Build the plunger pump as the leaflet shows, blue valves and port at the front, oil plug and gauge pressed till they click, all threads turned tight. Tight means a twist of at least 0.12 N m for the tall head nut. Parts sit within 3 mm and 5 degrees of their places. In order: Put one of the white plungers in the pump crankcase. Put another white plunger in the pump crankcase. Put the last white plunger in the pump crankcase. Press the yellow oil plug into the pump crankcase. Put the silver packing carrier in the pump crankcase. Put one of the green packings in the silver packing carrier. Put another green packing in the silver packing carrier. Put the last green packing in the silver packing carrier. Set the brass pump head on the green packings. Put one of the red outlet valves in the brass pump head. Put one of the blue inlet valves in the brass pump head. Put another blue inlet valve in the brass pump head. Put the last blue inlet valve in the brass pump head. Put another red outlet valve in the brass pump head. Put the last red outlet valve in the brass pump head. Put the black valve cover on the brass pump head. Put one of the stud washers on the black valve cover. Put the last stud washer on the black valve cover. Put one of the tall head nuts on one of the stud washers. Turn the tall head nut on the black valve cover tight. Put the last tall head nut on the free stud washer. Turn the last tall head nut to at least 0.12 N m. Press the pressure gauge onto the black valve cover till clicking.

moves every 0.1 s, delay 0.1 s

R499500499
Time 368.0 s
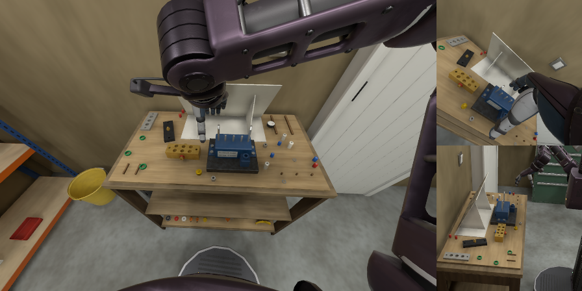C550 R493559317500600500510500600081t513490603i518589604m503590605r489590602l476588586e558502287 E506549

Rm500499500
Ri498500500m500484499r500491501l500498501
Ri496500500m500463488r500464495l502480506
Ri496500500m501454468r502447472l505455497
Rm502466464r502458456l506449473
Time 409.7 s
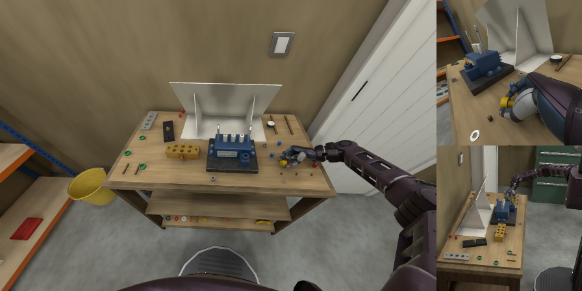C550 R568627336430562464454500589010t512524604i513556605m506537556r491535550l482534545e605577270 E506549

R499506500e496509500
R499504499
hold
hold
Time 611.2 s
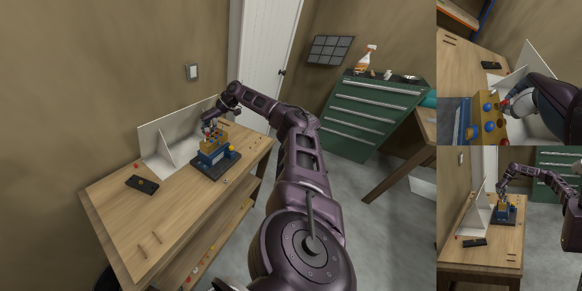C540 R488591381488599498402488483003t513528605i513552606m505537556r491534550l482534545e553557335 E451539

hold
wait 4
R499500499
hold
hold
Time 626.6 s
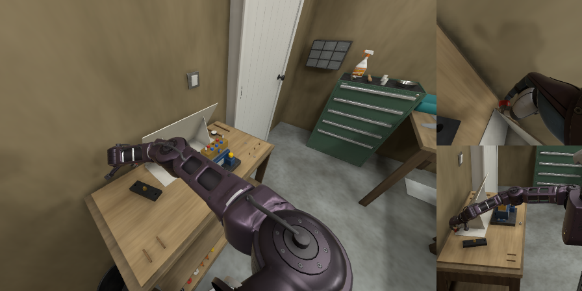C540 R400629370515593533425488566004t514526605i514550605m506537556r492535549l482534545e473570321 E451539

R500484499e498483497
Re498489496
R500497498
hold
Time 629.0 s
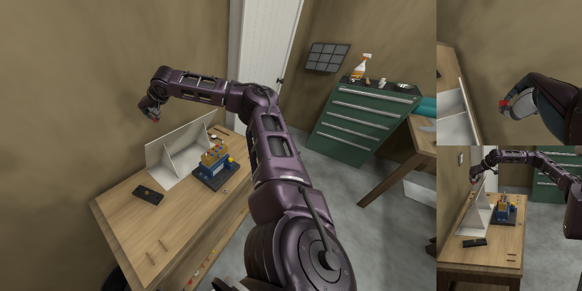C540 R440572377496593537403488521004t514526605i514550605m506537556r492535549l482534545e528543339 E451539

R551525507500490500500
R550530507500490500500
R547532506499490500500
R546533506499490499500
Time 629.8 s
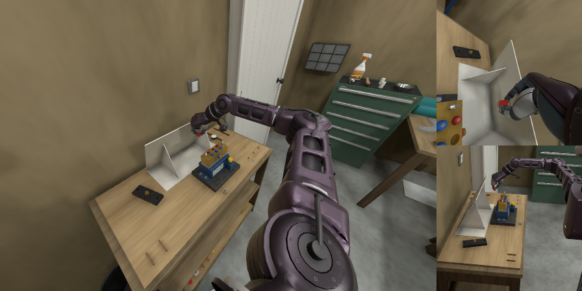C540 R482597384486593533401488491004t514526605i514550605m506537556r492535549l482534545e562558330 E451539

R528527504500493499500
R516525502
R507519501
R502512499
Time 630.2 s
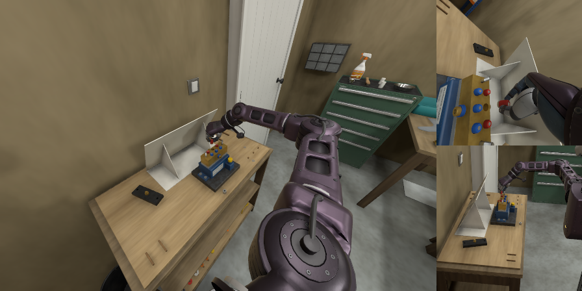C540 R493608386483593532402488483004t514526605i514550605m506537556r492535549l482534545e565559329 E451539

R499507499
R499506498
R499504499
R499502499
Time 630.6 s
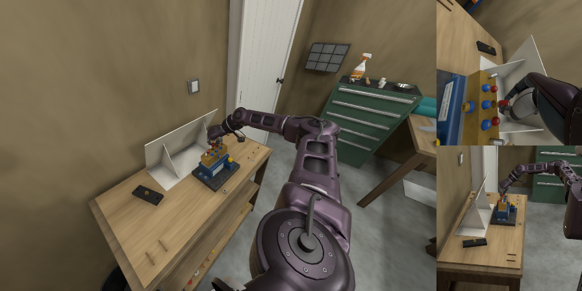C540 R493611386484593532402489483004t514526605i514550605m506537556r492535549l482534545e564560329 E451539

R499501499
Rt500507498
hold
hold
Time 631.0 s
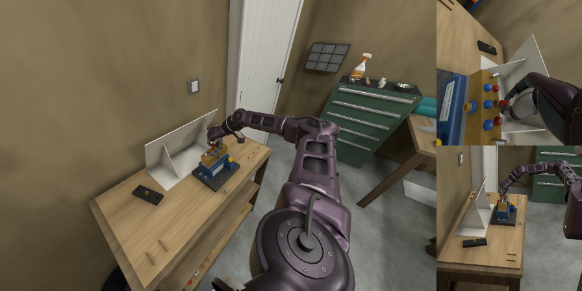C540 R493612386484593532402489483004t514526605i514550605m506537556r492535549l482534545e564560329 E451539

hold
hold
R499499499
hold
hold
R499499499
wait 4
R498503497503499495500
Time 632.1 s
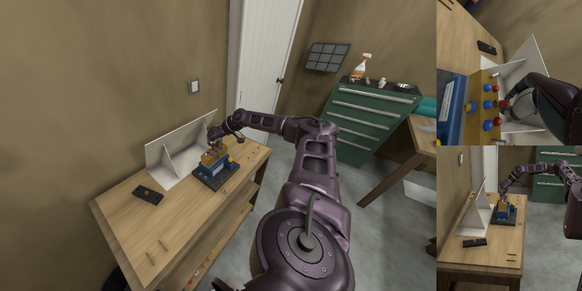C540 R493612387484593532402489483004t513526605i514550605m506537556r492535549l482534545e564560329 E451539

R497506495505499491500
R497504496504500493500
R499501498
R500502499
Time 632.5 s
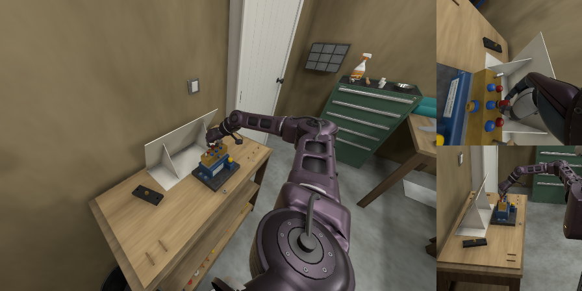C540 R492613386491593536402497483004t513526605i514550605m506537556r492535549l482534545e564560329 E451539

R500504499
R499504498
R499503498
hold
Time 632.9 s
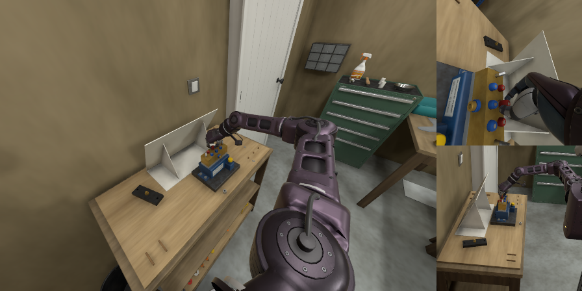C540 R492615386491593536402498483004t513526604i514550605m506537556r492535549l482534545e563560329 E451539

hold
hold
R500502499
R500505499
hold
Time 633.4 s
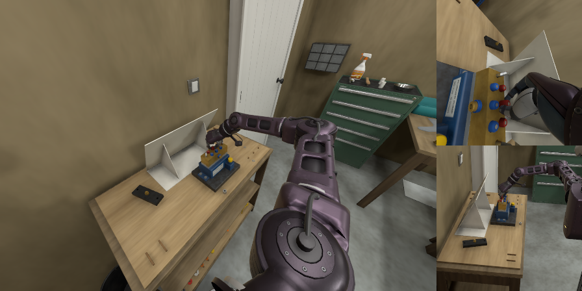C540 R493616386491593536402498483004t513526604i514550605m506537556r492535549l482534545e563560329 E451539

hold
R499501499
hold
hold
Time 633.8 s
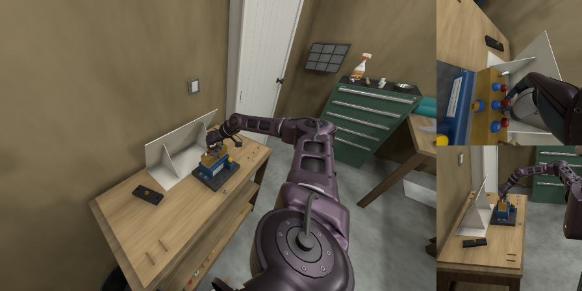C540 R493616386491593537402498483004t512527604i514550605m506537556r492535549l482534545e563560330 E451539

Rt501504499i500497499
R499500499t501500500i500499500
Rt500498500i500502500
Rt500495500i500504500
Rt500494500i500507500m500500502r500500501l500500501
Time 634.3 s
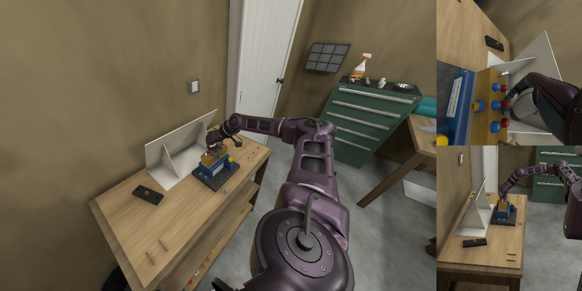C540 R492616386491593536402498483006t512525604i513551606m506537556r492535549l482534545e563560330 E451539

Rt500494500i499507500m500499503r500500502
Rt501495500i499506500m500500504r500500503l500500501
R499494499m500499503l500500501
R499484498i500499500m500500502l500500501
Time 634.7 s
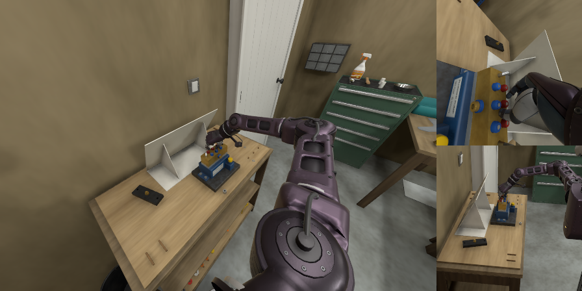C540 R493616386491593536402498483015t512520604i513558605m506536559r492535551l482534546e563560330 E451539

R497478493500503500500t500501500m500500502r500500502l500500501
R494478484499507500500t500502500l500500501
R491480474498512499500t500503500l500500501
R487481466497516499500r500499501l500500501
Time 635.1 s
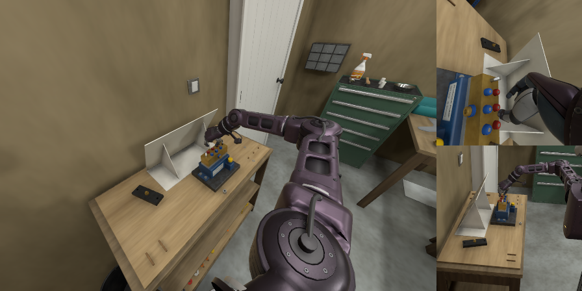C540 R492609383493593536401498487015t513519604i513558605m506536562r492535554l482534547e566559328 E451539

R484485459497518500500l500500501
R482492454497518501500r500499501l501499502
R483502452496518501500
R483510453496518501500
